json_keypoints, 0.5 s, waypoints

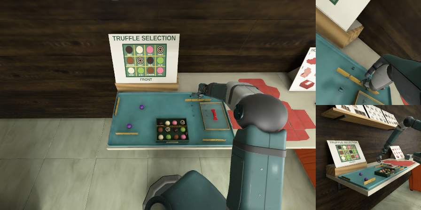R 506 500 73, 0 0 -100, 68 73 0, 1, tips 15 35 124, 16 59 125, 6 43 74. Base. Head 55 58. Camera -21 230 797, 30 43 -85, 82 -57 0
{"arm": {"points": [505.8, 499.7, 193.0, 499.0, 492.1, 73.0, 513.6, 507.8, 73.1], "thumb": [15.0, 34.8, 124.1], "index": [15.7, 59.2, 125.3], "middle": [6.5, 43.3, 74.1]}, "base": [0.0, 0.0, 0.000], "head": [0.959, 1.014]}

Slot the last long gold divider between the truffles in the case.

{"arm": {"points": [514.7, 499.9, 160.3, 507.9, 492.5, 40.3, 522.3, 507.9, 40.4], "thumb": [14.8, 34.6, 124.1], "index": [16.1, 58.4, 125.2], "middle": [6.4, 43.2, 73.6]}, "base": [0.7, 0.0, 0.000], "head": [0.957, 1.014]}
